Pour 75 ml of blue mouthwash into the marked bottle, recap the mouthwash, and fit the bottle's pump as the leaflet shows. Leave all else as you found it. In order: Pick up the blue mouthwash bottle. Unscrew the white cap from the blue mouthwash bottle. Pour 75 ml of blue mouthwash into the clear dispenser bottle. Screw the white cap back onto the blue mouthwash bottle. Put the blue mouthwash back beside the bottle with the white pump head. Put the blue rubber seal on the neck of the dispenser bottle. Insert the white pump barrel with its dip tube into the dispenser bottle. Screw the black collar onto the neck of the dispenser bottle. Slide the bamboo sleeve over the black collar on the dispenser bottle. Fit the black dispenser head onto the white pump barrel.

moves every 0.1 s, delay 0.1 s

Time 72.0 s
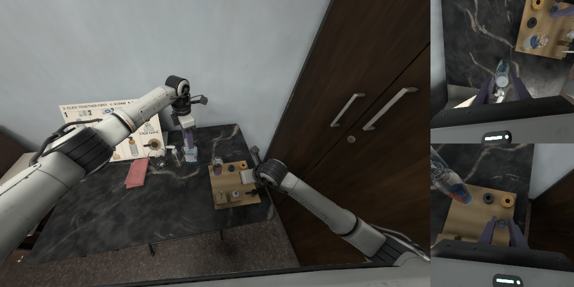C548 R537654336491589545598500521035e598600255 L471621361501600500547499412058e431556296 E496548

R500502499 L510471489505499493500
R500500500 L515478483507499489500
L518485479508498486500e466521484
L520491476508498484500e469527480
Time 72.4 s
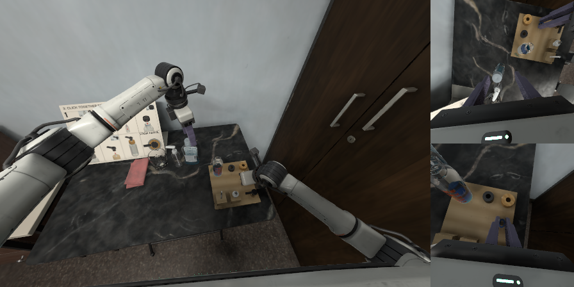C548 R537655335490589545598500522016e599600255 L475610357511599508548502413071e421558294 E496548

L521495476509499484500
L520501477509499485500
L518507480509498485500
L515515485508498484500
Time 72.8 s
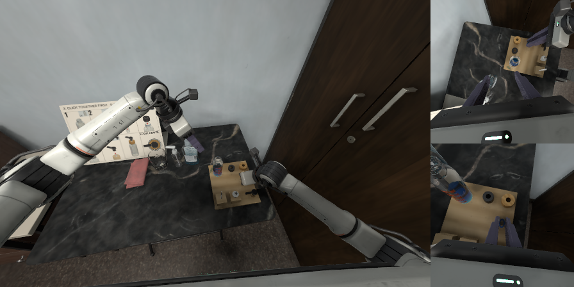C548 R537655336490589545598500522016e599600255 L484609345535591524552503414071e406573281 E496548

L513521489508499484500
L510525492509499484500
L509527494510498484500
L508528494510498485500
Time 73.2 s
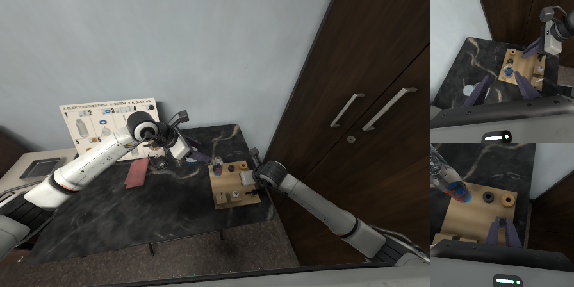C548 R537655336490589545598500522016e599600255 L489617341552578534554501416071e400582269 E496548

L508527494509498485500
L509526494509499484500
L507526494510498485500
L506522494509498487500
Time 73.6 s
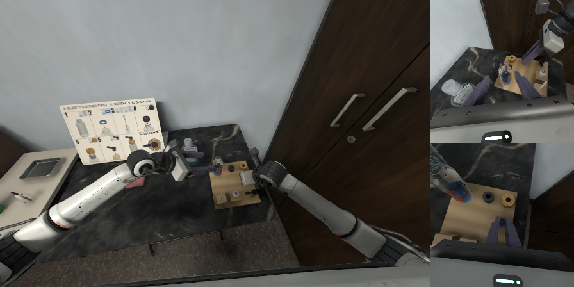C548 R537655336490589545598500521016e599600255 L493630338568556547556500417071e396594250 E496548

L504517496506499490500
L502509499503499495500
hold
hold
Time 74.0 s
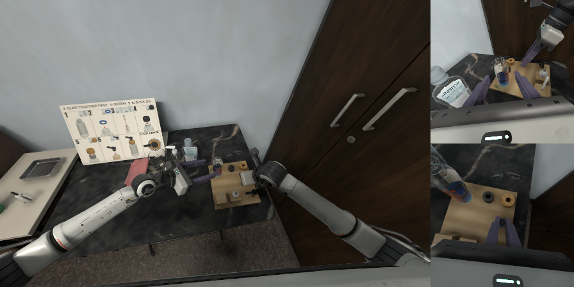C548 R537655336490589545598500521016e599600255 L494636337573544552558500419071e396595246 E496548

L500500500500500500500
hold
R500499500
R499493500500499500500
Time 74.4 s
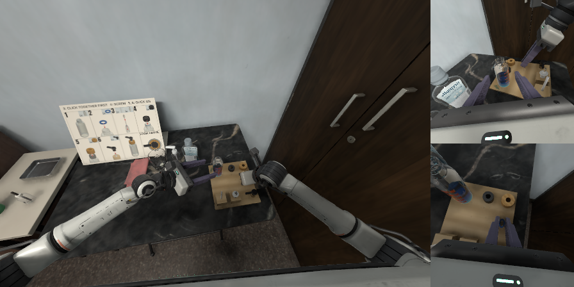C548 R537655336490589545598500521016e599600255 L495636337573544552558500419071e396595246 E496548

R498485501500497500500
R495476502500493500500
R492469502500489500500
R489464502500485500500e504490516
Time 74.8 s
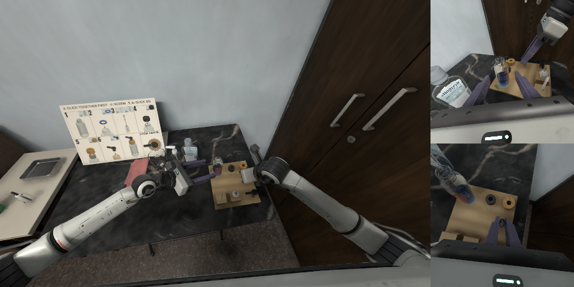C548 R536648336488589544596500527016e600599257 L495636337573544552558500419071e396595246 E496548

R486462503500483500500
R486461503499482500500
R486461503499481500500
R483465504500481500500
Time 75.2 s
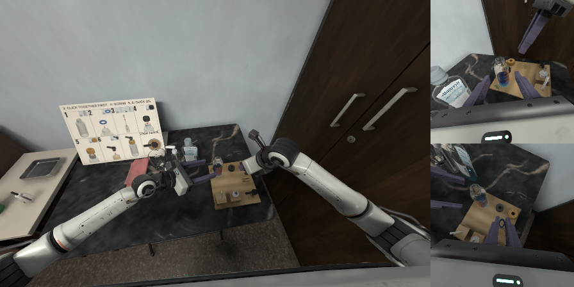C548 R530632337478589540587500549016e601593265 L494636337573544552558500419071e396595246 E496548

R479471505500481500500
R472482507500481500500
R466492509500482500500
R463501510500482501500
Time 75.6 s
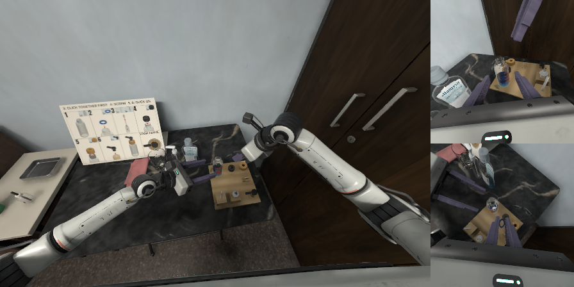C548 R519619340466589530566499575016e595587278 L494636337573544552558500419071e396595246 E496548

R464507510500482501500
R469510508500485500500
R476510506500488500500
R486507504
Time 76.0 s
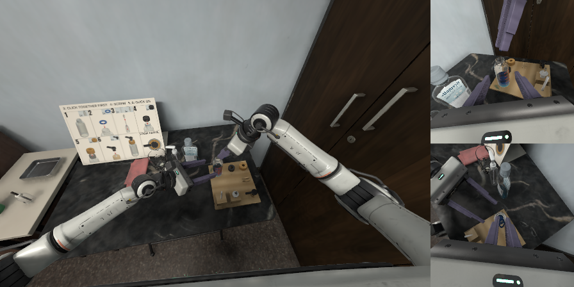C548 R506622343460589522548500588016e587586284 L494636337573544552558500419071e396595246 E496548

R496502501501498500500
hold
hold
hold
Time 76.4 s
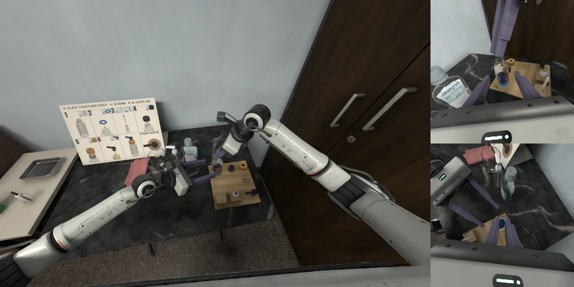C548 R502623344459589520542499591016e585586286 L495636337573544552558500419071e396595246 E496548

R500503500
R499505500
R499506500
R499505500
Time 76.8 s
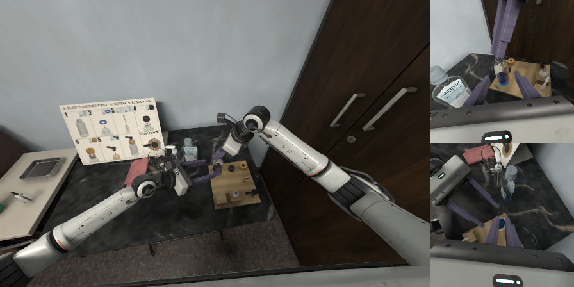C548 R502624344459589520543500590016e585586285 L495636337573544552558500419071e396595246 E496548

R500504500
R500503500500500500518
hold
hold
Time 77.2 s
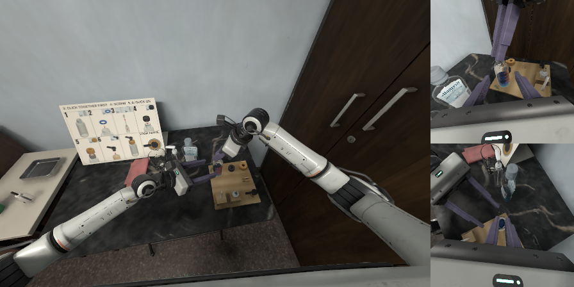C548 R502626344459589520543500590016e585587285 L494636337573544552558500419071e396595246 E496548

hold
hold
hold
hold
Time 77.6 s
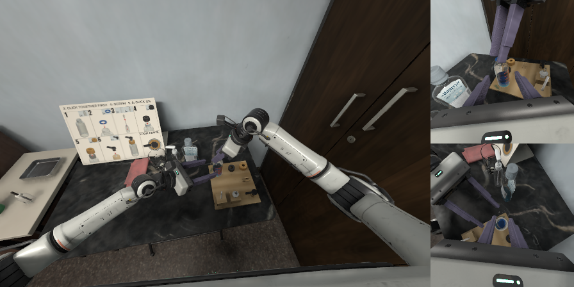C548 R502626344459589520543500590034e585587285 L494636337573544552558500419071e396595246 E496548

hold
R501494499499499500500
R503489496499497499490e499498502
R506486490500494496500
